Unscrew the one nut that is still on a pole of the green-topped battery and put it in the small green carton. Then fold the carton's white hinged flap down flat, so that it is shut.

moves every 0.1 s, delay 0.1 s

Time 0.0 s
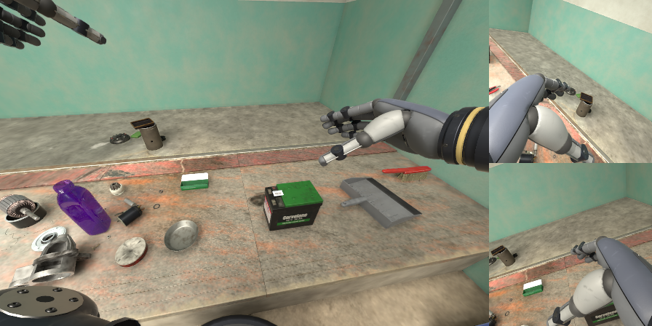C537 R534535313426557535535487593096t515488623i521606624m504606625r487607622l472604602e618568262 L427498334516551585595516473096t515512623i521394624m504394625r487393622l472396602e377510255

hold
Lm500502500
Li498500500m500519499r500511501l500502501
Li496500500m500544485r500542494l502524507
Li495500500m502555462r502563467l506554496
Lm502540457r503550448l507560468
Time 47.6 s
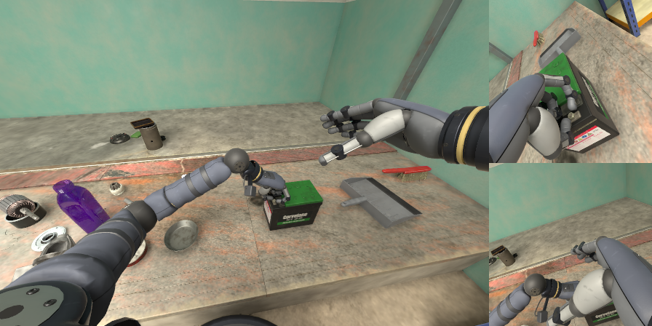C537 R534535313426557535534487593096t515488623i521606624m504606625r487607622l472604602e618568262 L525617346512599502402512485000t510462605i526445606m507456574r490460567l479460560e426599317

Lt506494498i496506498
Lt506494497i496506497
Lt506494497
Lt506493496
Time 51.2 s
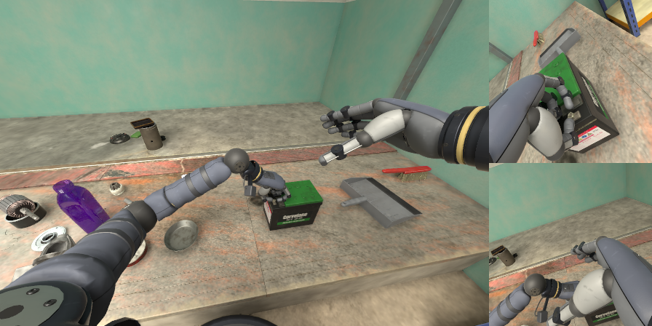C537 R534535313426557535534487593096t515488623i521606624m504606625r487607622l472604602e618568262 L525617346512599502402512485002t510465606i526441606m507456574r490460567l479460560e426599317

Lt501494499i499506499
Lt505491498i495508497
Lt506491497i495509496
Lt506494498i496506497
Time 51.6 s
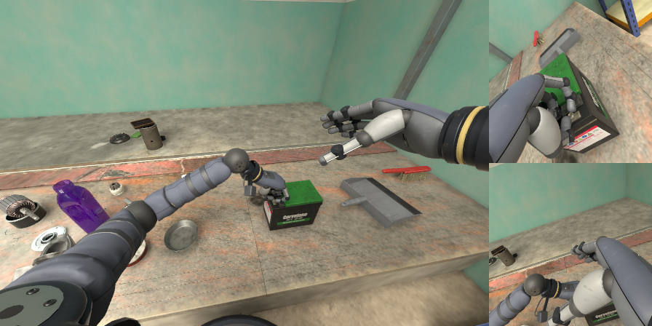C537 R534535313426557535534487593096t515488623i521606624m504606625r487607622l472604602e618568262 L525616346512599502402512485000t511461606i525446607m507456574r490460567l479460560e426599317

Lt507494497
hold
Lt506493496
Lt506493496i498507495
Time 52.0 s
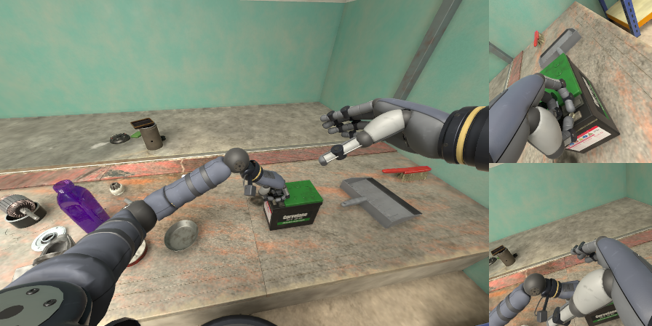C537 R534535313426557535534487593096t515488623i521606624m504606625r487607622l472604602e618568262 L525616346512599502402512485000t513462606i523445608m507456574r490460567l479460560e426599317

hold
Lt506492495i498507495
hold
hold
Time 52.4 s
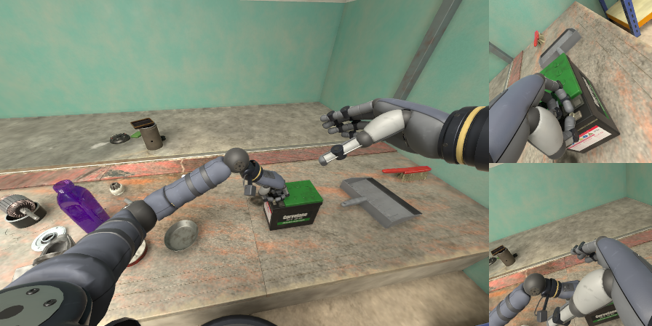C537 R534535313426557535534487593096t515488623i521606624m504606625r487607622l472604602e618568262 L525616347512599502402512485000t516463606i519444607m507456574r490460567l479460560e426599317

Lt502502500i499498500
Lt503503500i499495500
Lt502503500
Lt497502500i503497500
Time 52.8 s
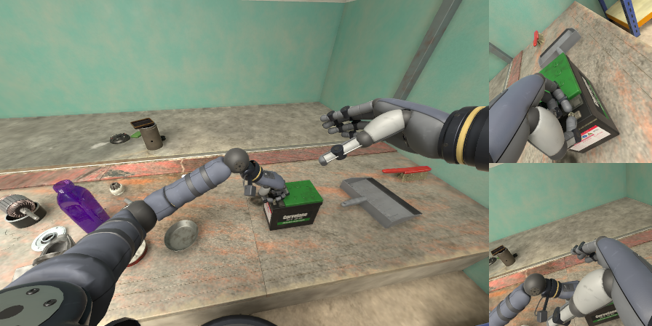C537 R534535313426557535534487593096t515488623i521606624m504606625r487607622l472604602e618568262 L525617346512599502402512485003t519466606i518440607m507456574r490460567l479460560e426599317

Lt492500500i506500500
Lt490498500i508503500
Lt493497500i506504500
Lt499495499i502505499
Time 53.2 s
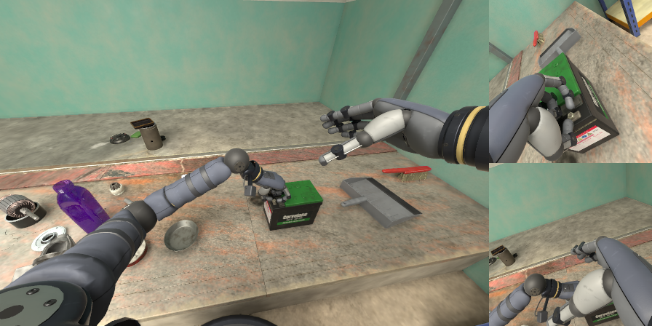C537 R534535313426557535534487593096t515488623i521606624m504606625r487607622l472604602e618568262 L525617346512599502402512485001t509465606i527442607m507456574r490460567l479460560e426599317

Lt504492498i497508497
Lt507490497i495509496
Lt507494498
hold
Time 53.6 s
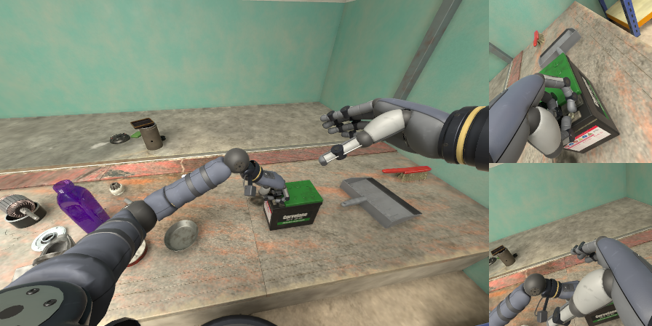C537 R534535313426557535534487593096t515488623i521606624m504606625r487607622l472604602e618568262 L525616346512599502402512485000t511461606i526446607m507456574r490460567l479460560e426599317

Li496506496
Lt506494497
Lt506494496i496506495
Lt506493496
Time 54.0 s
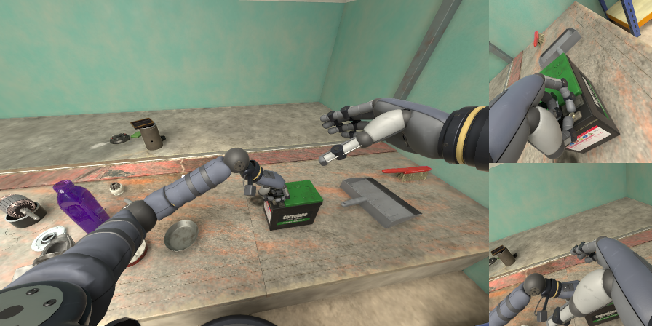C537 R534535313426557535534487593096t515488623i521606624m504606625r487607622l472604602e618568262 L525616347512599502402512485000t514462606i524445607m507456574r490460567l479460560e426599317

Lt506492496i497507495
Lt506492496
hold
Lt502501500i500499500
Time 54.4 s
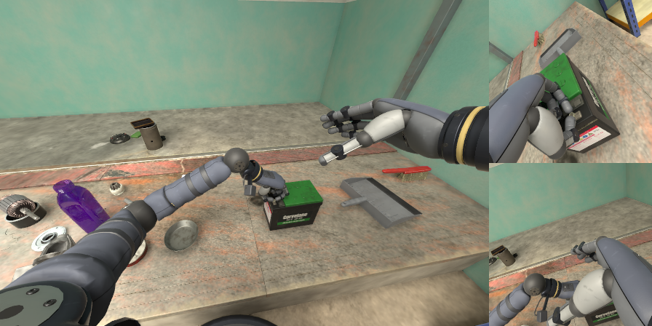C537 R534535313426557535534487593096t515488623i521606624m504606625r487607622l472604602e618568262 L525616347512599502402512485000t517463606i519444607m507456574r490460567l479460560e426599318

Lt502502500i499496500
Lt502503500i500495500
Lt499502500i502496500
Lt494501500i505499500
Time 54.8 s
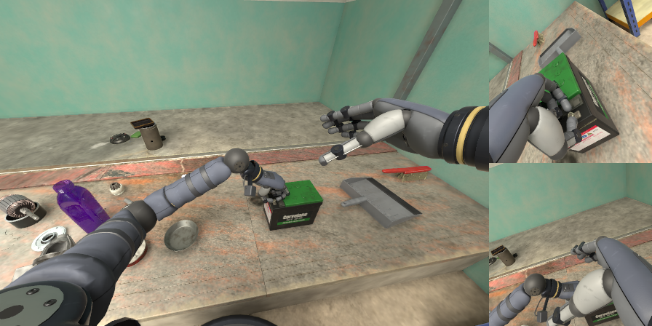C537 R534535313426557535534487593096t515488623i521606624m504606625r487607622l472604602e618568262 L525617346512599502402512485004t519466606i519439607m507456574r490460567l479460560e426599317

Lt491499500i508502500
Lt491498500i507503500
Lt496496499i503505499
Lt502493498i498507498
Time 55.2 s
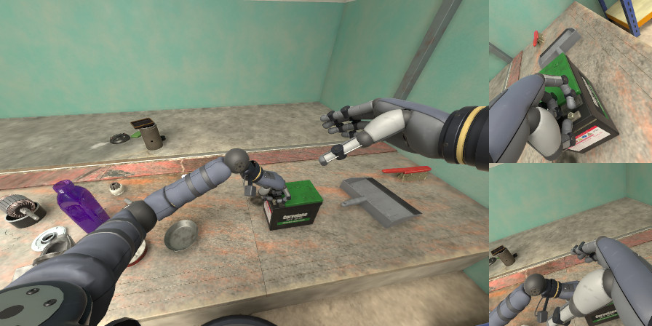C537 R534535313426557535534487593096t515488623i521606624m504606625r487607622l472604602e618568262 L525617346512599502402512485000t509464606i527442607m507456574r490460567l479460560e426599317

Lt506491497i495509496
Lt507493498i495507497
hold
Lt506494498
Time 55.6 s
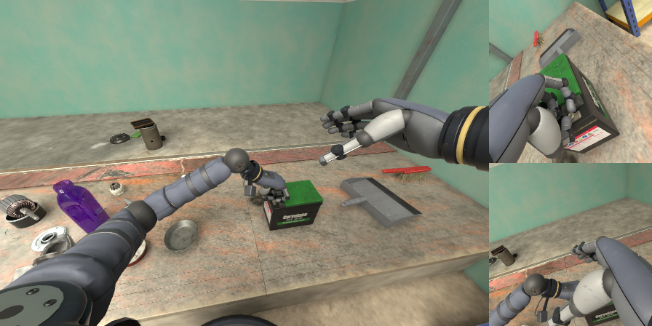C537 R534535313426557535534487593096t515488623i521606624m504606625r487607622l472604602e618568262 L525616346512599502402512485000t512461606i523445607m507456574r490460567l479460560e426599317

Lt506494497
hold
Lt506493496i498507495
Lt506493496
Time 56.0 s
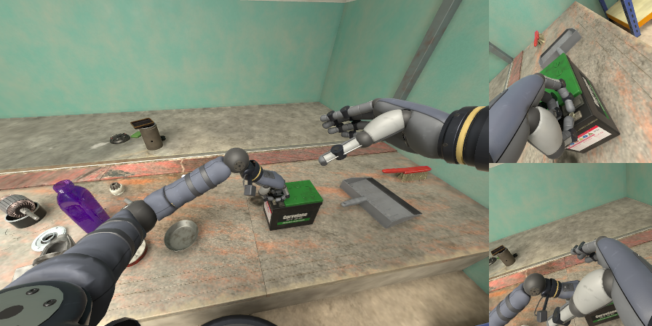C537 R534535313426557535534487593096t515488623i521606624m504606625r487607622l472604602e618568262 L524616347512599502402512485000t514462606i523444608m507456574r490460567l479460560e426599317

Li498507495
Lt505492496
Lt503500500i499500500
Lt502502500i499497500
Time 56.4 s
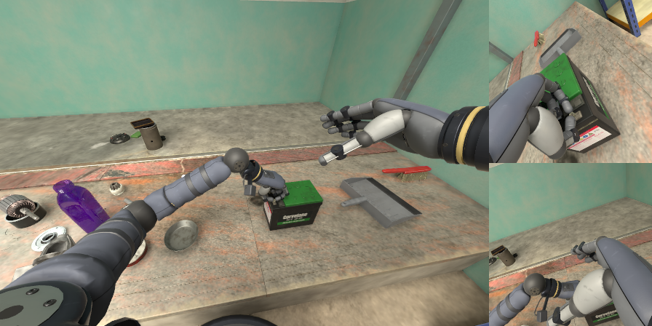C537 R534535313426557535534487593096t515488623i521606624m504606625r487607622l472604602e618568262 L524616347512599502402512485000t517464606i519444607m507456574r490460567l479460560e426599317

Lt502503499i499495499
Lt500502499i500495499
Lt496501500i503498500
Lt492500500i507501500
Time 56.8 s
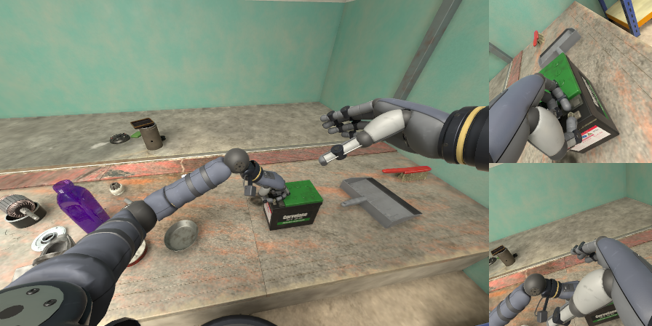C537 R534535313426557535534487593096t515488623i521606624m504606625r487607622l472604602e618568262 L525617346512599502402512485004t518466605i519439606m507456574r490460567l479460560e426599317

Lt491499500i509503500
Lt494497500i506504500
Lt500495499i500506499
Lt505491498i496509497
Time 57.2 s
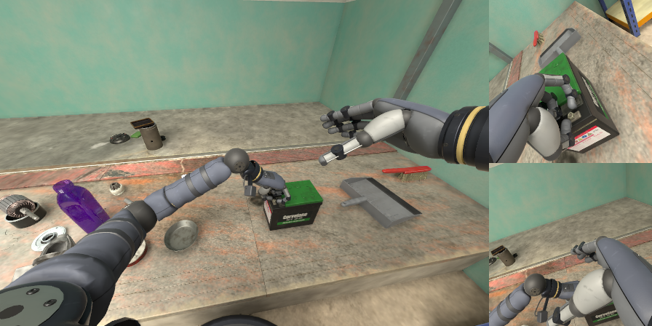C537 R534535313426557535534487593096t515488623i521606624m504606625r487607622l472604602e618568262 L525617346512599502402512485000t509464606i528442606m507456574r490460567l479460560e426599317

Lt506490497i494509496
Lt506494499i496506498
Li496506497
Lt506494497i497506496
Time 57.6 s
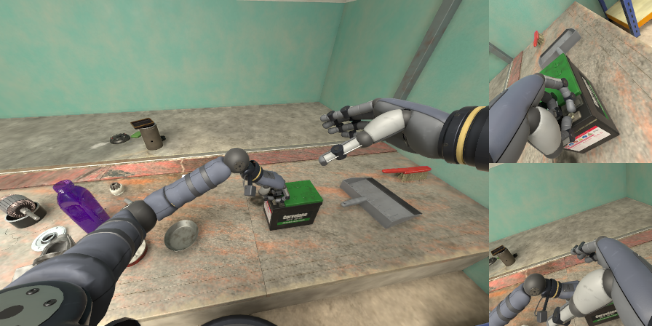C537 R534535313426557535534487593096t515488623i521606624m504606625r487607622l472604602e618568262 L525616346512599502402512485000t512461606i524445607m507456574r490460567l479460560e426599317

Lt506494496
Lt506493496
Lt506493496i498507495
Lt506492496
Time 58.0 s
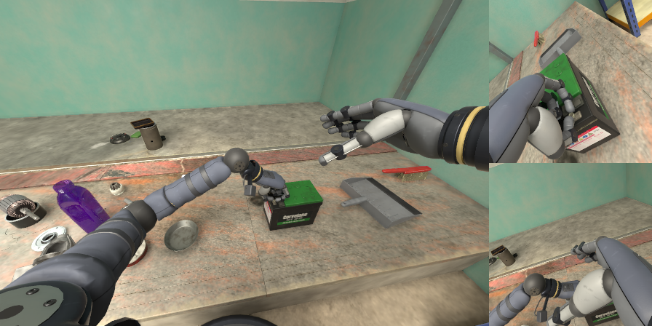C537 R534535313426557535534487593096t515488623i521606624m504606625r487607622l472604602e618568262 L525616346512599502402512485000t515463606i521444608m507456574r490460567l479460560e426599317

hold
Lt505491496
Lt502501500i499498500
Lt502503499i499495499
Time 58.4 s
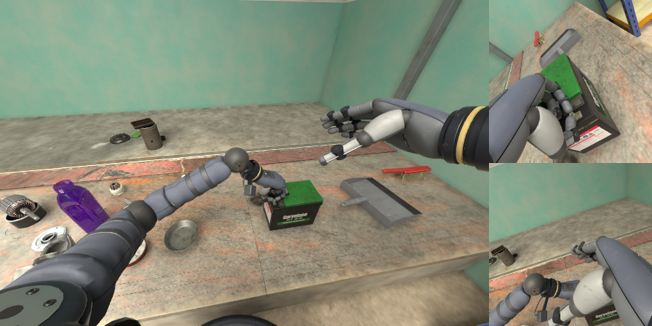C537 R534535313426557535534487593096t515488623i521606624m504606625r487607622l472604602e618568262 L524616347512599502402512485000t517464606i519444607m507456574r490460567l479460560e426599317

hold
Lt498502500i502497500
Lt493500500i506500500
Lt490499500i508502500
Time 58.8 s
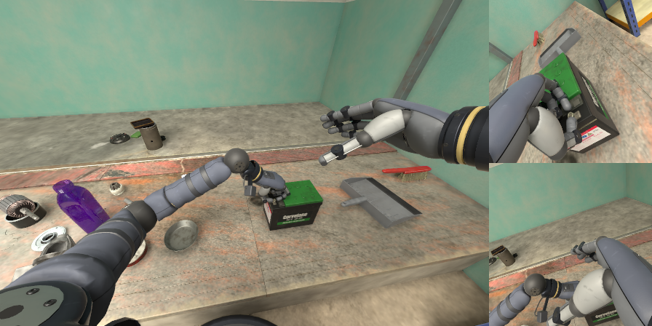C537 R534535313426557535534487593096t515488623i521606624m504606625r487607622l472604602e618568262 L525617346512599502402512485004t517466606i520439606m507456574r490460567l479460560e426599317

Lt492498500i507503500
Lt497496500i502505500
Lt503493499i497508498
Lt507490497i495510496
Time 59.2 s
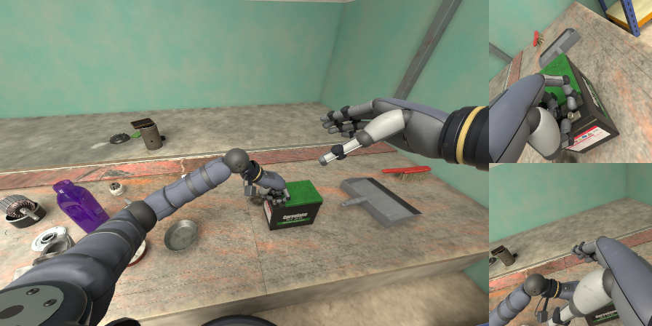C537 R534535313426557535534487593096t515488623i521606624m504606625r487607622l472604602e618568262 L525617346512599502402512485000t509462605i526445606m507456574r490460567l479460560e426599317

Lt507493498i496507497
hold
Lt506495498
Lt507495497
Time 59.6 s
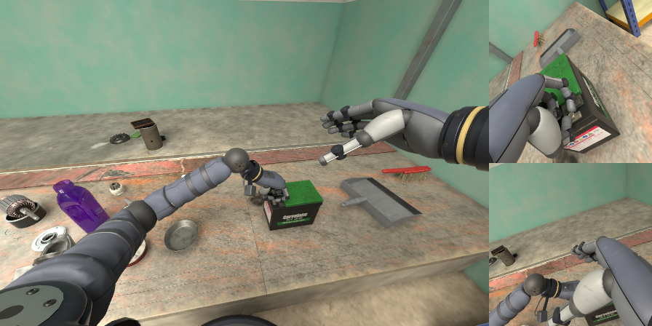C537 R534535313426557535534487593096t515488623i521606624m504606625r487607622l472604602e618568262 L525616346512599502402512485000t512461606i524445607m507456574r490460567l479460560e426599317

Li497506495
Lt506494496i496506495
Lt506493496
hold
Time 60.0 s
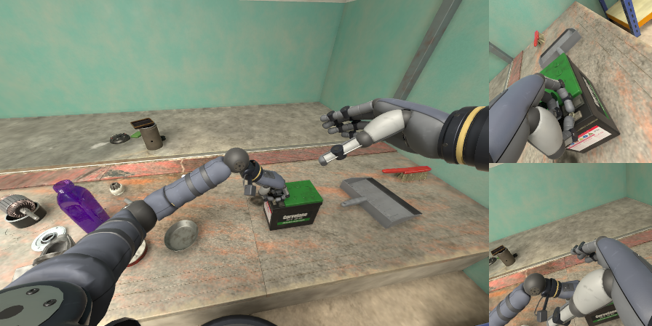C537 R534535313426557535534487593096t515488623i521606624m504606625r487607622l472604602e618568262 L525616347512599502402512485000t515463606i521444607m507456574r490460567l479460560e426599317

Lt505492496i500507496
Lt502501500i499499500
Lt502502500i499497500
Lt502503500i499495500
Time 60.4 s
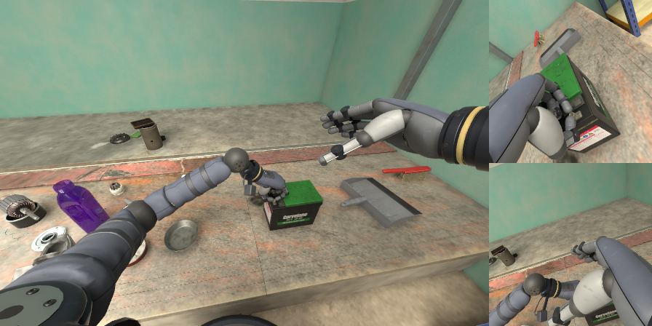C537 R534535313426557535534487593096t515488623i521606624m504606625r487607622l472604602e618568262 L524616347512599502402512485000t518464606i519443607m507456574r490460567l479460560e426599317

Lt500502500i501496500
Lt495501500i504498500
Lt492500500i508501500
Lt491498500i508503500
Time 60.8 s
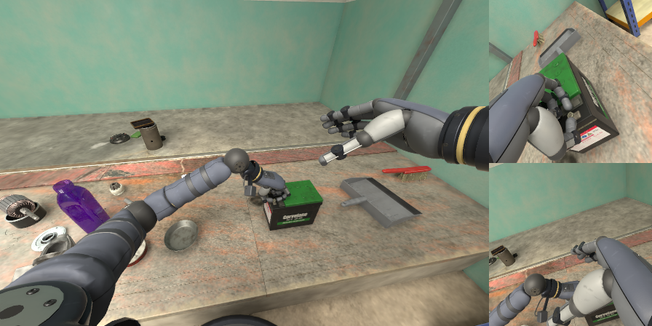C537 R534535313426557535534487593096t515488623i521606624m504606625r487607622l472604602e618568262 L525617346512599502402512485004t515466606i521439607m507456574r490460567l479460560e426599317

Lt495497500i505505499
Lt501494499i499507498
Lt505491498i495509497
Lt506491497i494509496
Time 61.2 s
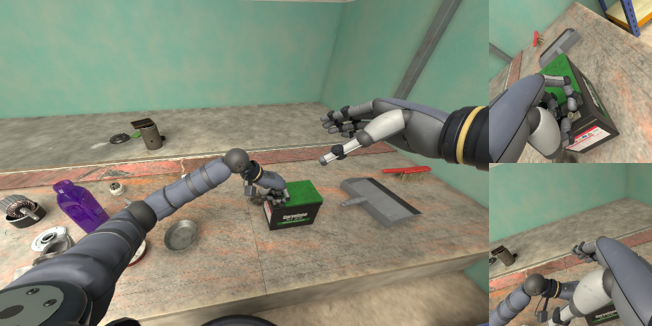C537 R534535313426557535534487593096t515488623i521606624m504606625r487607622l472604602e618568262 L525617346512599502402512485000t511461605i526446606m507456574r490460567l479460560e426599317

Lt506494498i496506497
hold
Lt507494497i498506496
hold
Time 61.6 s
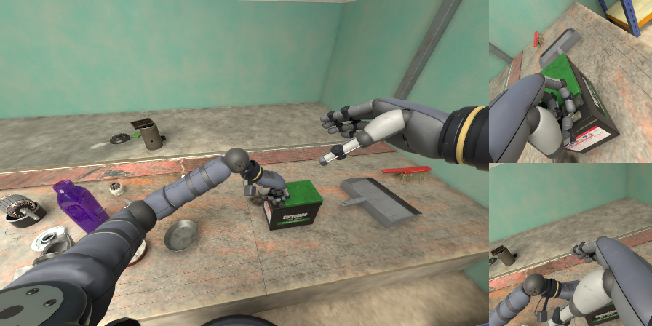C537 R534535313426557535534487593096t515488623i521606624m504606625r487607622l472604602e618568262 L525616346512599502402512485000t513461606i523445608m507456574r490460567l479460560e426599317

Lt506494496
Lt506493496i498507495
Lt506493496
hold
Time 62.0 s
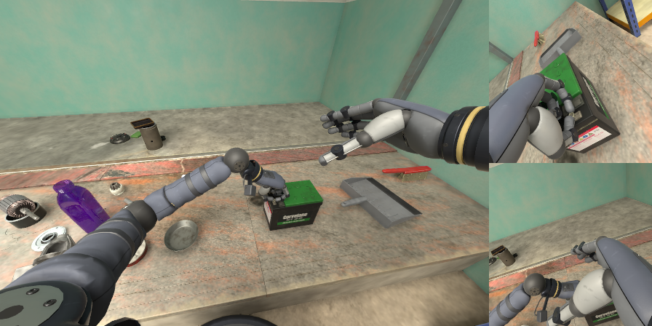C537 R534535313426557535534487593096t515488623i521606624m504606625r487607622l472604602e618568262 L524616347512599502402512485000t516463606i520444607m507456574r490460567l479460560e426599317

Lt505492496
Lt503495497i500505497
Lt502500499i499499499
Lt502503500i498495500
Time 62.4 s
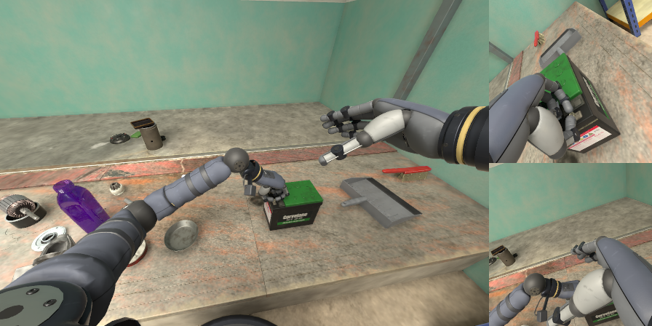C537 R534535313426557535534487593096t515488623i521606624m504606625r487607622l472604602e618568262 L525616347512599502402512485000t517463606i520444607m507456574r490460567l479460560e426599317

Lt502503500
Lt500503500i499496500
hold
Li501499499
Li500500501
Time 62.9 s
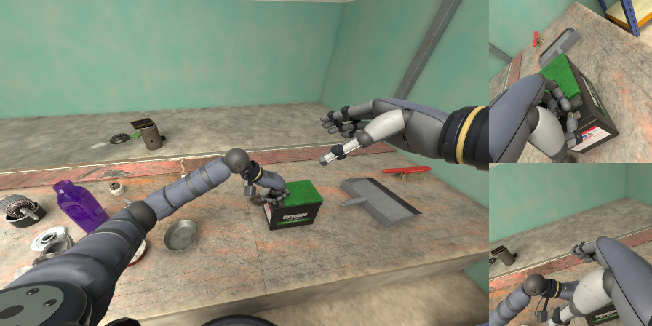C537 R534535313426557535534487593096t515488623i521606624m504606625r487607622l472604602e618568262 L525617346512599502402512485005t518467606i518438607m507456574r490460567l479460560e426599317

Lt500501501i500500501
Lt499501501i499499501m500501500r500500499
Lt499501501l500501500
L500499500500504501500
L500499500500511503500
L501499500500516503500
L500499500500517501500
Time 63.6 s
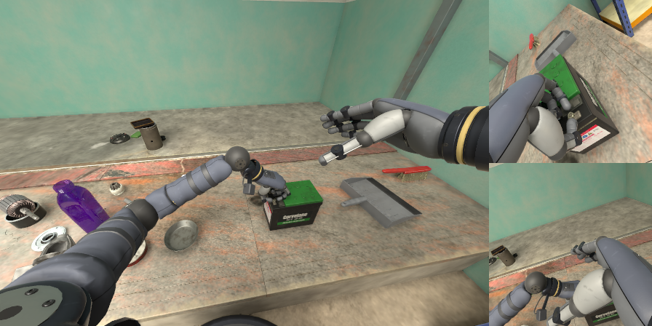C537 R534535313426557535534487593096t515488623i521606624m504606625r487607622l472604602e618568262 L525616346509600501401509496006t518468606i518438607m507457574r490460566l478461560e428597319

L500500500500520500500
L500500501500526500500
L500500501500531500500
L501499500500532500500
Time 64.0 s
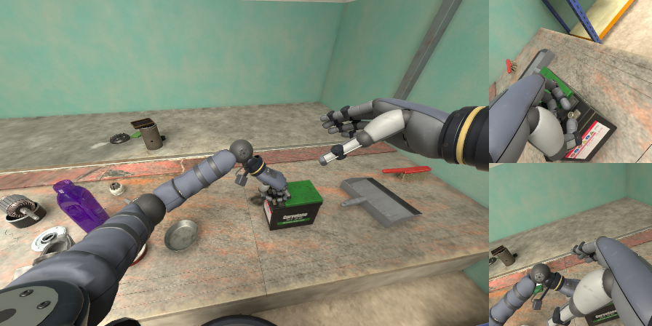C537 R534535313426557535534487593096t515488623i521606624m504606625r487607622l472604602e618568262 L525616346509600498404509526006t517468606i518438607m507457574r490460566l478461560e432595321

L501499499500530500500t500495500i501505500
L501500499500524500500
L501500499500516500500i500505500
Lt500503500i499500500
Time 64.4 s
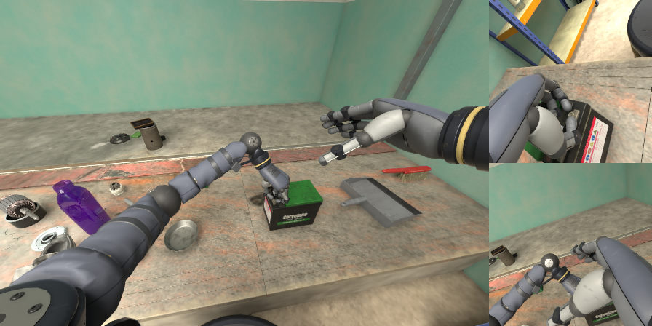C537 R534535313426557535535487593096t515488623i521606624m504606625r487607622l472604602e618568262 L525616346507600494426509566000t517464606i519442608m507457574r490460566l478461560e444590325

Lt500501499i500501499m500500499
Lt500499498i500502498m500500497r500499498l501499498
Lt501496498i501504498r500500497
Lt501496499i501504499m500500497r500500497l501500497
Lt501496499m500500497r500500497l500500498
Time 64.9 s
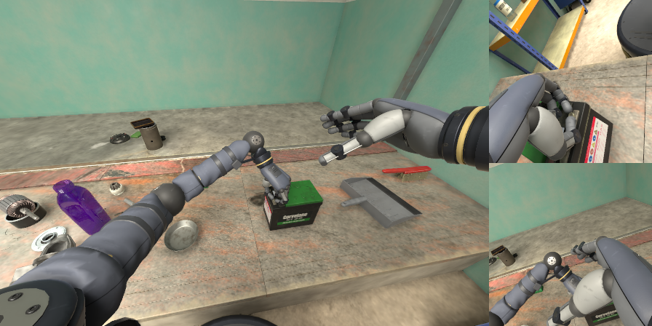C537 R534535313426557535534487593096t515488623i521606624m504606625r487607622l472604602e618568262 L525616346507600494428509569000t518465605i519444606m507457572r491460564l479460558e445590325

Lt500495498i500505498m500500497r500500497l500500498
L499501501500493501500t501494497i501506497m500500497r500500497l500500498
L499501501500484500500t500493497m500500497r500500497l500499498
L498501501500476500500m500500497l500499498
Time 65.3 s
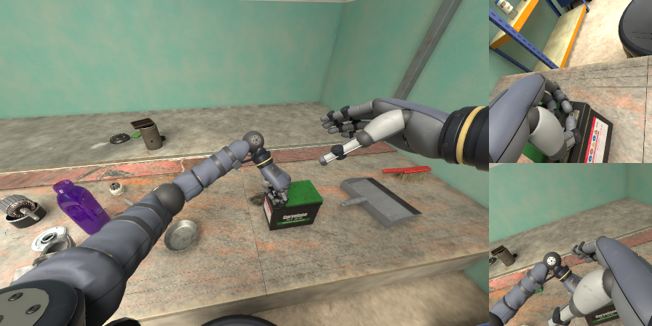C537 R534535313426557535534487593096t515488623i521606624m504606625r487607622l472604602e618568262 L525616346506600494423508563000t518464606i519444607m507457568r491460560l479460555e442592324

L498501501500469500500m500500497r499499498l500499498
L498501501500466500500m500500497r499499498l500499498
L498501500500466500500
L498501500500466500500m500499499r500499499l500499498
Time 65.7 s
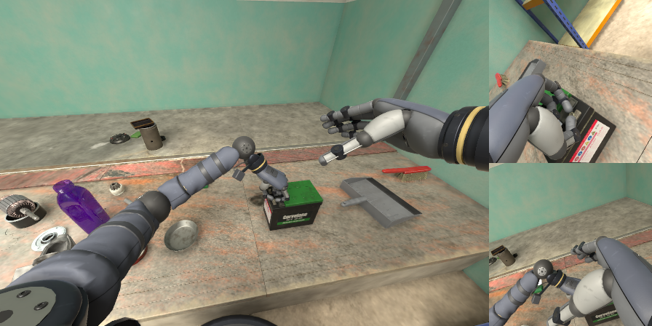C537 R534535313425557535534487593096t515488623i521606624m504606625r487607622l472604602e618568262 L525616346508600498403509522000t518464606i519443607m507456564r490459557l478459552e431596321

L498501500500465500500
L499502499500465500500
L499502499500466500500m500499499r500499499
L499502499500466500500
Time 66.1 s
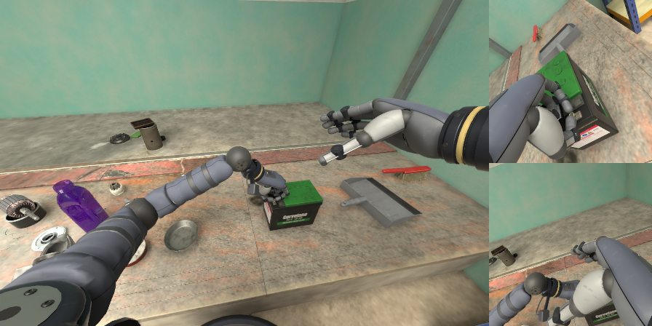C537 R534535313425557535534487593096t515488623i521606624m504606625r487607622l472604602e618568262 L524616346508600502403509476000t517464606i519443607m507456563r490459557l478458551e426598318

L499502499500465500500
L499502499500465501500
L500502499500465501500
L500502499500466500500
